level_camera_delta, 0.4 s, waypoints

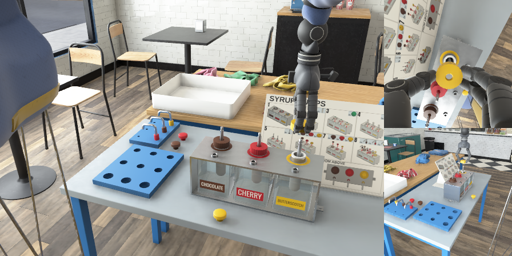R 315 451 951, -1 100 -2, -10 -2 -99, 46, tips 0 -34 176, 15 34 178, -15 34 178. Base. Camera 727, -1 44 90, 100 2 0

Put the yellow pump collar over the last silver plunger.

R506521494500493499485t500519495i500483496m500484496 B500500500
